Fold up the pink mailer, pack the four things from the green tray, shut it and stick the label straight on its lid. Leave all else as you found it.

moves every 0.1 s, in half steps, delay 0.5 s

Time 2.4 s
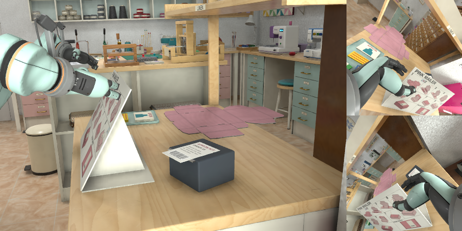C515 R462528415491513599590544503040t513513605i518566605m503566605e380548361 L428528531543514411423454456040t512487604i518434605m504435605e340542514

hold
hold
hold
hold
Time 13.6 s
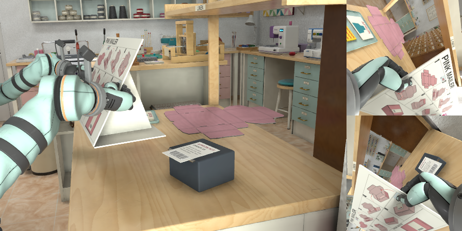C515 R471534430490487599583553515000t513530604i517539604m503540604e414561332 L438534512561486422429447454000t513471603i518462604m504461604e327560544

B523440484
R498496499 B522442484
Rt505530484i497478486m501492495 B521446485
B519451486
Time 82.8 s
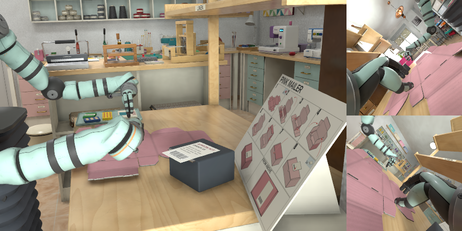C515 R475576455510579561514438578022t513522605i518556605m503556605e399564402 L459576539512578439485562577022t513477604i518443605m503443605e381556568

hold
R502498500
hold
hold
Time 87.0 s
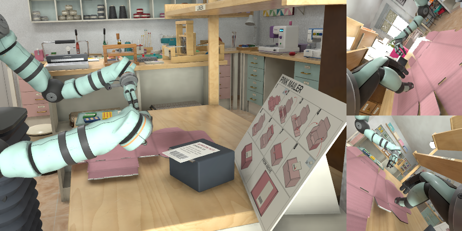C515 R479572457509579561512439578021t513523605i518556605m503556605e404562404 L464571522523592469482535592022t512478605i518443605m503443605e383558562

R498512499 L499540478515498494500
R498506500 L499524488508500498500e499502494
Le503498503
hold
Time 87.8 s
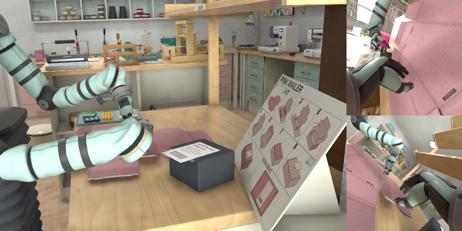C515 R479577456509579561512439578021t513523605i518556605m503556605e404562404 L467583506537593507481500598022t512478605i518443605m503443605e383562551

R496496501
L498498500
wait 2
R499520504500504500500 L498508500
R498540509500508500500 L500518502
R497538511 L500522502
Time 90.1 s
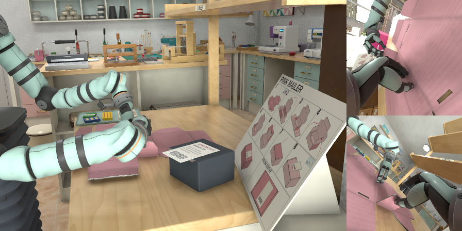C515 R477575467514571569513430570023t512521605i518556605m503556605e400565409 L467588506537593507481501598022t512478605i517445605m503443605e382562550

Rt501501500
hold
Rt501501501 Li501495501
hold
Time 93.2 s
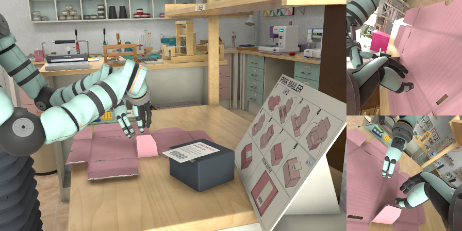C515 R475570484502599512519488597022t513522604i518556605m503556605e420551409 L460582505537593507481500598025t512478605i518439606m503443605e378564553

R438504441525478502500 L440508490e450510498
R434516440526488504500e423528463 L472502497
R429524439528494503500e410530469
R428530442528496505500e403528473
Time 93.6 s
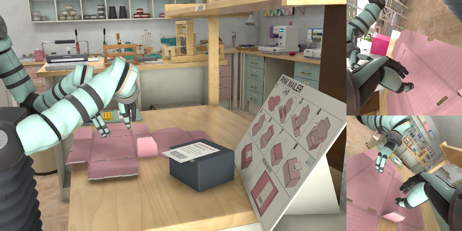C515 R465565472500596528501472596022t513522604i518556605m503556605e413554397 L441581502538592508481500598023t512478605i518443606m503443605e364569553

R434536450524498504500 L498498500
R446542464517500504500
R462534479511500503500
R482514492
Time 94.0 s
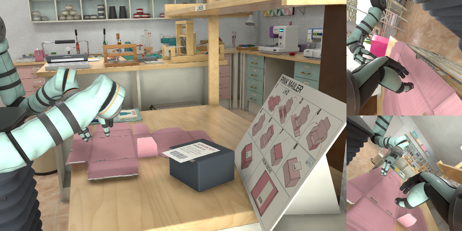C515 R452566460494590544487456589022t513522604i518556605m503556605e400559387 L429583500537592507481500598022t512478605i518444606m503443605e353571553

R496502499
hold
hold
R495520503 L498508500
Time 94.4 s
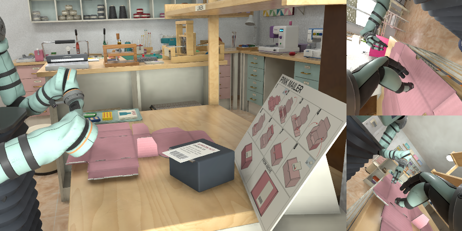C515 R438574449491580559488441579022t513522604i518556605m503556605e380564382 L429583500537593507481500598022t512478605i518444606m503443605e353571553

R494542508 L496520499
R494538510 L496524499
R496526509 L496520501
R496514516 L496510501
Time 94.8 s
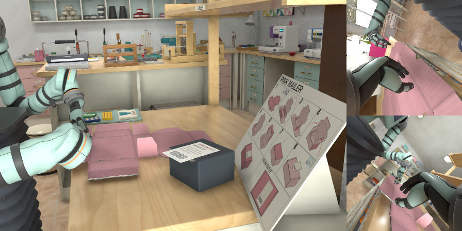C515 R436577448490579560488439578022t513522604i518556605m503556605e378564382 L429583500537593507481500598022t512478605i518444606m503443605e354571553

R497502519
R496486517 L499506502i501499500
R496474516502500500500
R497468513504500499500
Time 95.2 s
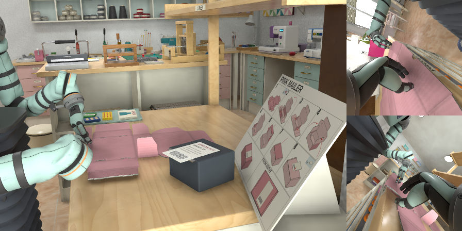C515 R435584449490579561488439578022t513522604i518556605m503556605e376566385 L429587499537593507481500598022t512478605i518444606m503443605e352571553

R497468513506500500500e502504508 Li502498501
R496470517509500502500
R495474522513500501500
R494478526515500502500
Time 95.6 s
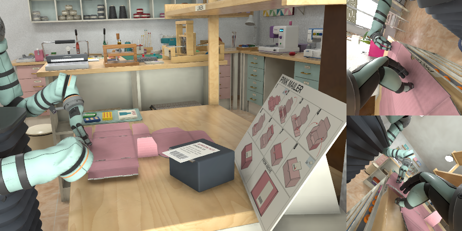C515 R435585453490579560488439578022t513522604i518556605m503556605e376567387 L428588499537593507481501598022t512478605i517445605m503443605e351571553

R493482529515500502500 Li502497501
R493488531513500501500
R494494534508500500500
R492500535502500500500
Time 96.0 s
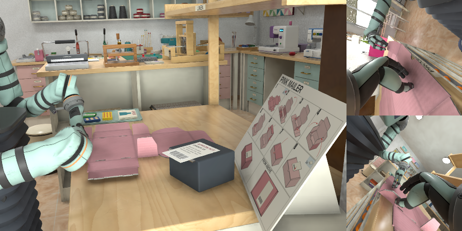C515 R434578456490576564488435575022t513522604i518556605m503556605e376567388 L428588499537593507481501598022t512478605i517444605m503443605e351571553

R492502533496500499500t500501501
R495500520 Li502497501
hold
Li502496501
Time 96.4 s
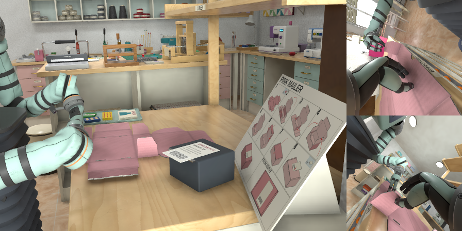C515 R433575462489569572489427568022t513522604i518556605m503556605e375569392 L429588499537593507481501598022t512478605i517444605m503443605e351571553

hold
R499498502498500500500
R497502513483500498500t500499499
R496504526470500495500e516498504
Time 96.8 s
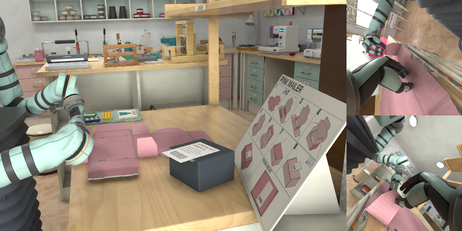C515 R432575468489570571489428569022t513522605i518556605m503556605e375570396 L429588499537593507481501598022t512478605i518444605m503443605e351571553

R495508528466500494500e520498507
R494510526464500495500e525496502
R494510524464500495500e532496502
R493512522464500495500e532494506
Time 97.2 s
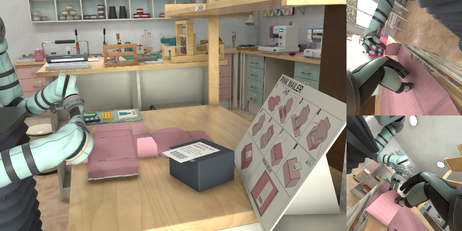C515 R432576469489571569489430570021t513523605i518556605m503556605e375570396 L429588499537593507481501598022t512478605i518444605m503443605e351571553

R495516522464500495500
R495518522463500493500 Li502496502
R495522520463500493500
R496514517468500496500 L497502503
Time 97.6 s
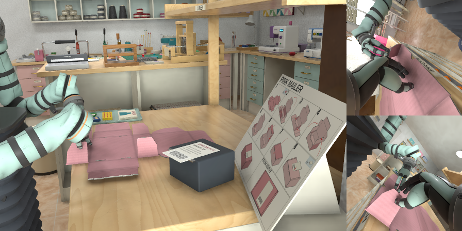C515 R431579474492588548486452587022t513522604i518556605m503556605e380570397 L429588499537593507481501598022t512478605i518444605m503443605e351571553

R499468504481500499500e543486506 L496482507499502502500i502495501
R500422492m500502501e549478490 L495460514493502504500
R501414487503500497500 L492454533483502506500i499501499e503490530
R499430488509500494500 L487460548472504511500i498503499e489486546
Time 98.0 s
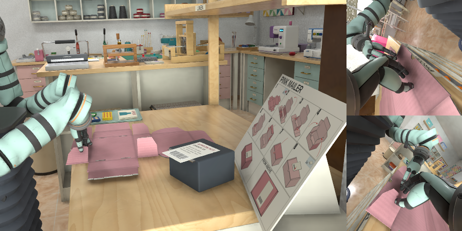C515 R430584478497598521485479597022t513521604i518556605m503556605e388568399 L429588499537592507481501598022t512478605i518444605m503443605e351571553

R498464499504500483500 L483464558466504513500i499503499e481482554
R499496511497500470500 L484468560464504513500e478480553
R498512517494502467500 L484478562464504513500e477480547
R499518519494502467500 L487486563464506513500i500501500e477482541
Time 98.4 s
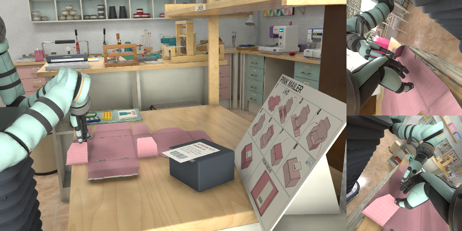C515 R431575478499600509485491598022t513521604i518556605m503556605e397565399 L428582502535593502482505598024t512478605i520439607m503443605e352571555

R498526517494502468500 L489496563464508513500e479484532
R497534511496502474500 L491506562464508511500
R497550505496500484500 L490510560463508509500
R498560500499500494500 L491510556467508510500
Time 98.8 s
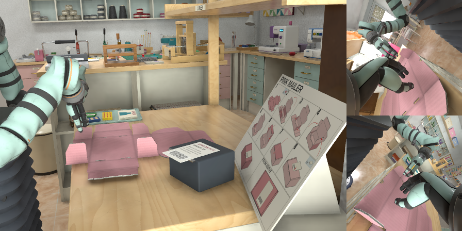C515 R431569478516598510484492598023t513521604i518556605m503557605e398564398 L424575514526594477483528594023t512478605i518443606m503443605e348567566

R498538499 L494506534481504507500
R498510499
L498498499500500500500
hold
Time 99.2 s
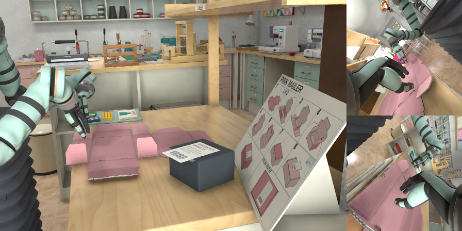C515 R432576482536593506484500599023t513521604i518556605m503557605e390568403 L421575527516585450485552584022t512478605i518444606m503443605e343563573

hold
hold
hold
hold
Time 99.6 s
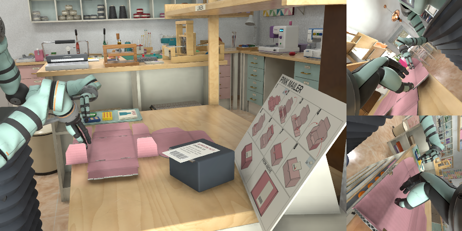C515 R432583482537593505484500599023t513521604i518556605m503557605e384570401 L420576533512579440485562577022t512478605i518444606m503443605e342561576

hold
R498508499 L497520497
R498518500 L499542494
R498522500 L500540492
R498520500 L500528490
R498512499 L500514484
L501500481
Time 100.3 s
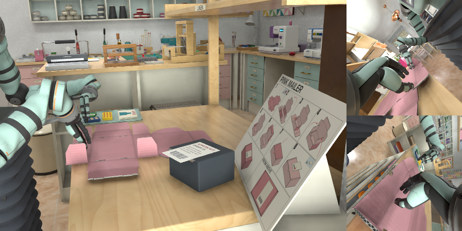C515 R432584482537593506484500599023t513521604i518556605m503557605e384570401 L420577533512579440485561577022t512478605i518444606m503443605e342561576

L502486483
Ri501502501 L502474485500500500500
L502468485498500499500e503504495
L501468485494500500500
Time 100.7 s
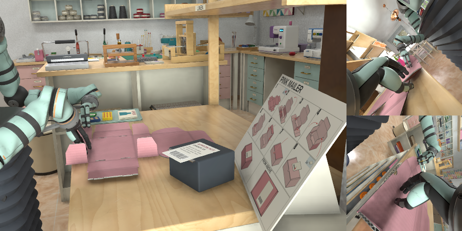C515 R431588482537593506484500599022t513521604i517555605m503557605e382570401 L420585531512579440485562577022t512478605i518444606m503443605e343564573

Ri502503501 L501470481489500499500
L502474477487500497500
L504478474485500498500
L503482472485500498500t501499500
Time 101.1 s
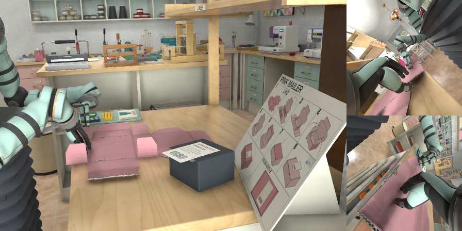C515 R431588482537593506484499599022t513521604i517555605m503557605e382570401 L421582527512579440485562577022t512478605i518444606m503443605e343564572

Ri502503501 L504488468489500497500
L504494466491500498500
Ri502504501 L503500464498500500500t500498499
L504502466504500501500
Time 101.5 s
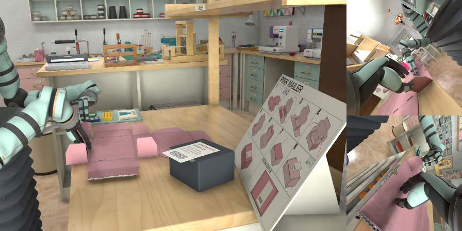C515 R431588482537593506484499599022t513521604i517556605m503557605e382570401 L422576523513573433486568572023t512479605i518444606m503443605e344565570

R498506499 L503500479
L500498494502500500500
hold
hold
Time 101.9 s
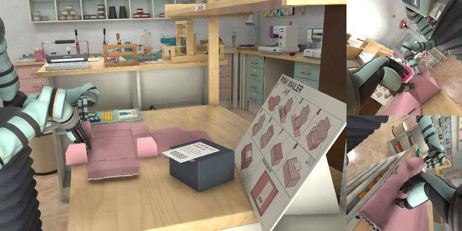C515 R432588482537593506485499599022t513521604i518556605m503557605e382570401 L423575516514568428487574566022t513478605i518444606m503443605e345567565

Ri502505502 L501502487515500502500
L504506474532500504500t500500501
L503508472537500507500e522496505
Ri502506501 L503508472537500507500
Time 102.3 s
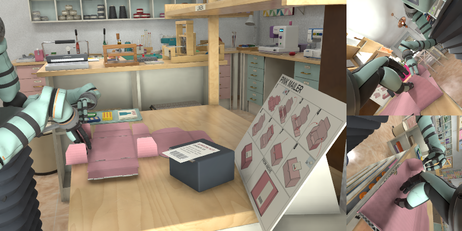C515 R432588482537593506485499599022t513521604i518556605m503557605e382570401 L424575512514569429487572568021t513477604i518444606m503443605e346568563

L504510474536500505500
Ri502506501 L502512477536500505500
Ri502506501 L503516479537498507500
L503520479535500508500t500501500
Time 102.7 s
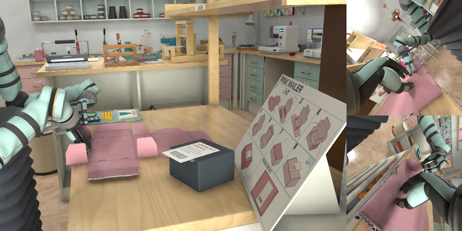C515 R431588482537593506485499599022t513521604i518555605m503557605e382570401 L424577509512580441485560579021t513477604i518444606m503443605e348568564

Ri502507501 L501522479534500506500e539496492
R500502498 L500514484532500504500e539496490
R506484500e510500508 L499468496519500503500e542482510
R519466503e529494516 L498422509e543470531
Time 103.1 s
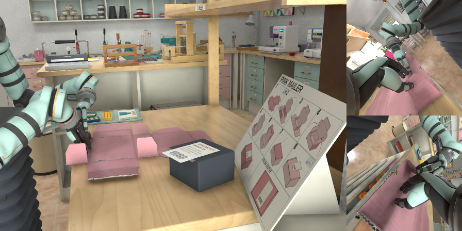C515 R431588482537593506485499599022t513521604i518556605m503557605e382570401 L425581505507594466482535592022t513478605i518444606m503443605e354566566

R546464509i499498500e552488518 L504410524493500498500e532468539
R569474512i498495499e565482523 L514424540483500498500e515472537
R581482513e566480525 L535450557477502498500e501482529
R586488514e562476526 L555474571472502495500e494490516
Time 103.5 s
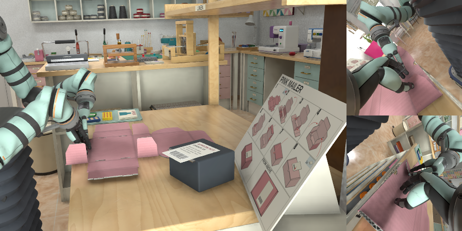C515 R432588482537593506484500599023t513521604i518559606m504555605e382570401 L426584502502599490481510598022t513479605i518444606m503444605e363565565

R582498515i500499500e554478526 L562490577470500495500e498496509
R576506514e547478525 L567498578470500495500e511494501
R573508511e544478526 L570508575471500493500
R568508510e538478528 L573516569471498493500
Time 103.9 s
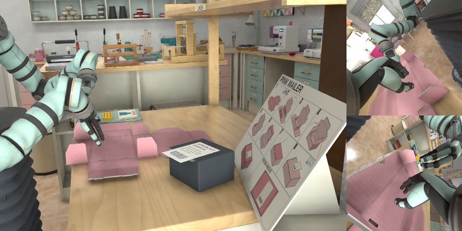C515 R444582484537593506484500599024t513522604i518558606m503557605e392568405 L428567509504599484481517597023t513479605i518444606m503443605e369559573

R540504504 L571526563472498495500
R512498499 L570532557474498494500
R500498498 L558538543480498495500
L544540528488498495500
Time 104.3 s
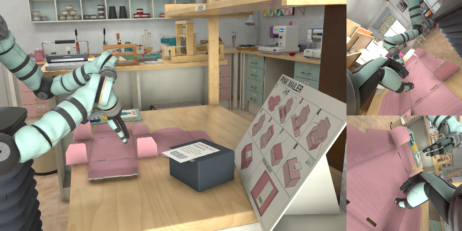C515 R462582488536593505484500599023t513522604i518557605m503557605e405563411 L443565525507592462483539590023t513479605i518444606m503443605e370557576

L522524513495498497500
L504506501
hold
L498498499
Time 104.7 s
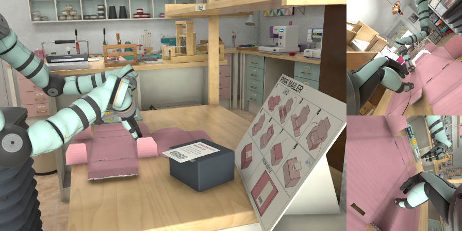C515 R470583489537593506484500599023t513522604i518557605m503557605e410560414 L459572538511581443484558580023t513479605i518444606m503443605e380553573

L500502498
R500508498 L501520496
R500518498 L500538492
R498522500 L500538490
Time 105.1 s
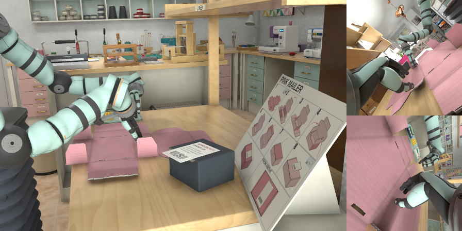C515 R470583489537593506484500599023t513522604i518557605m503557605e410560414 L463576541512579439485562577023t513479605i518444606m503443605e387550570

R498520499 L499528488
R498512499 L500512484
R499506496 L501500481
L501486481
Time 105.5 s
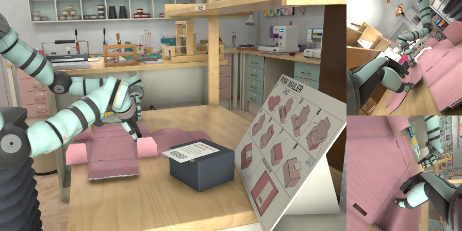C515 R470585489537593505484500599023t513522604i518557605m503557605e410560414 L464580540512579440485562577023t513479605i518444606m503443605e388551569

L502474485500500500500
L501470487498502499500
Ri501501501 L501468485494500500500
L501470481489500499500
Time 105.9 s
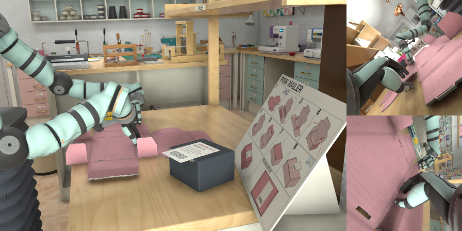C515 R470588489537593506484500599022t513522604i517556605m503557605e409561415 L464586538512579440485562577023t513479605i518444606m503443605e389551566

L503474479487500497500t500499499
L504478474485500498500
Ri502502500 L505482470485500498500t500498499
L504488466489500497500
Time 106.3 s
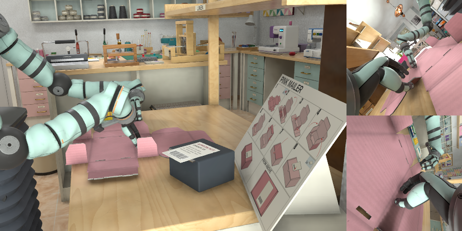C515 R470588489537593506484499599022t513522604i517556605m503557605e409561415 L465581534512578439485562577023t513479605i518444606m503443605e389552566

L504494466491500498500t500498500
Ri501502501 L503498464498500500500
L504500466504500501500
L501502479
